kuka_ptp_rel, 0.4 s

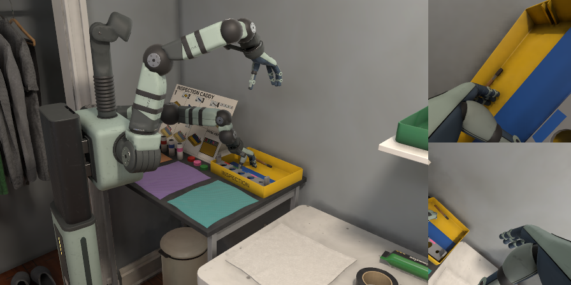R joints 170 -2 -47 70 -68 -53 29, 462 -322 445, 0 0 -100, 100 0 0, 81, tips 13 -10 103, 18 89 104, 3 90 105, -11 90 102. L joints 90 -16 92 44 74 37 -29, 595 -95 14, 3 1 -100, -99 -12 -3, 81, tips 13 11 103, 18 -89 104, 3 -90 105, -11 -90 102. Torso joints 662. Base. Camera -382 -1270 757, 53 76 -38, 82 -57 0

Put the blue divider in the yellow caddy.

R: PTP_REL {A1 0.05, A2 -0.03, A3 -0.04, A4 0.07, A5 -0.02, A6 0.02, A7 -0.02}
L: PTP_REL {A1 0.00, A2 0.02, A3 0.01, A4 0.08, A5 0.04, A6 0.03, A7 0.07}
L: GRIP(77.9)
L: SET_thumb({thumb_x -0.3, thumb_y -8.0, thumb_z 2.3})
L: SET_index({index_x 0.0, index_y 5.7, index_z 2.7})
L: SET_middle({middle_x -0.1, middle_y 3.1, middle_z 0.9})
L: SET_ring({ring_x -0.1, ring_y 5.9, ring_z 0.0})
